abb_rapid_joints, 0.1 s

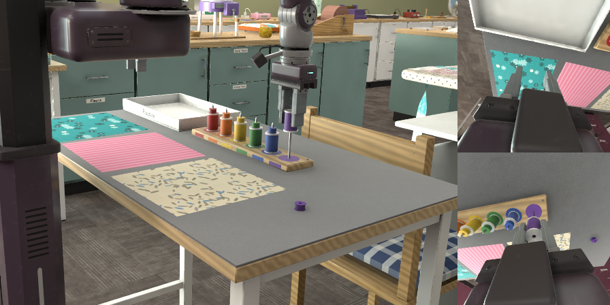R joints -2 30 47 90 0 14 3, 400 -177 105, 0 0 -100, -1 -100 0, 30. L joints 35 22 37 109 0 12 -35, 312 363 160, 0 0 -100, -1 -100 0, 46. Torso joints 819. Base. Camera -456 -1074 378, 58 76 -28, 80 -60 3
T_ROB_R: MoveAbsJ [-1.9,29.6,46.9,89.8,0.1,13.7,2.5], vmax, fine, tool0;
T_ROB_R: g_MoveTo 29.7;
T_ROB_L: MoveAbsJ [34.7,22.3,36.6,109.2,0.2,11.8,-35.4], vmax, fine, tool0;
T_ROB_L: g_MoveTo 46.3;
Set_torso [818.9];
Set_base [0.0,0.0,0.0];

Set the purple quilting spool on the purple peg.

T_ROB_R: MoveAbsJ [-1.9,30.6,47.1,89.2,0.1,13.1,2.5], vmax, fine, tool0;
T_ROB_R: g_MoveTo 26.8;
Set_base [0.0,0.1,0.0];
